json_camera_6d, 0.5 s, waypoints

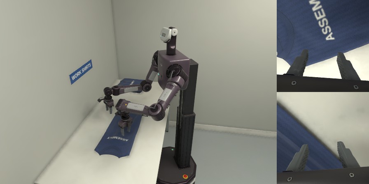R -276 179 1815, -1 87 49, -61 -39 69, 56. L -100 322 1535, 0 90 45, 67 -33 67, 56. Base. Camera 1909, -4 -88 -47
{"right": {"position": [-0.276, 0.179, 1.815], "rotation": [-0.795, 0.285, -0.536, -0.607, -0.395, 0.690], "gripper": 0.056}, "left": {"position": [-0.100, 0.322, 1.535], "rotation": [-0.746, -0.297, 0.596, 0.666, -0.332, 0.667], "gripper": 0.056}, "base": [0.000, 0.000, 0.000]}

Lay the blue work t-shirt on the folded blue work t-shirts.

{"right": {"position": [-0.257, 0.223, 1.778], "rotation": [-0.997, 0.062, -0.035, -0.059, -0.464, 0.884], "gripper": 0.056}, "left": {"position": [-0.047, 0.286, 1.652], "rotation": [-0.926, -0.142, 0.350, 0.376, -0.440, 0.815], "gripper": 0.056}, "base": [0.000, 0.000, 0.000]}
